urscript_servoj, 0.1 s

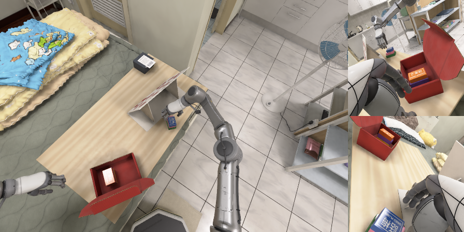R joints 79 58 -109 37 -16 75 77, 734 -407 229, 1 2 -100, 20 98 2, 67, tips 12 10 134, 25 93 135, 7 93 135, -11 93 131. L joints 70 68 -57 93 130 -73 -44, 611 243 304, -20 -13 -97, -11 99 -11, 35, tips 14 -25 134, 25 -76 136, 7 -77 135, -10 -44 71. Torso joints 632. Base. Camera 397 -134 1140, 33 -28 -90, -45 -88 11
servoj([1.3862, 1.0183, -1.8960, 0.6434, -0.2742, 1.3175, 1.3493]) # right
rq_move(91) # right
set_thumb([0.012, 0.010, 0.134]) # right
set_index([0.025, 0.093, 0.135]) # right
set_middle([0.007, 0.093, 0.135]) # right
set_ring([-0.011, 0.093, 0.131]) # right
servoj([1.2233, 1.1917, -0.9952, 1.6275, 2.2706, -1.2805, -0.7724]) # left
rq_move(169) # left
set_thumb([0.014, -0.025, 0.134]) # left
set_index([0.025, -0.076, 0.136]) # left
set_middle([0.007, -0.077, 0.135]) # left
set_ring([-0.010, -0.044, 0.071]) # left
set_torso([0.632])
set_base([0.000, 0.000, 0.0000])

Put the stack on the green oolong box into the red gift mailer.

servoj([1.3555, 1.0019, -1.8889, 0.6234, -0.2643, 1.3067, 1.3315]) # right
rq_move(85) # right
set_thumb([0.012, 0.009, 0.134]) # right
set_middle([0.007, 0.094, 0.135]) # right
set_ring([-0.011, 0.095, 0.131]) # right
servoj([1.2235, 1.1910, -0.9953, 1.6263, 2.2709, -1.2812, -0.7725]) # left
set_thumb([0.014, -0.026, 0.134]) # left
set_base([0.000, 0.000, -0.0002])
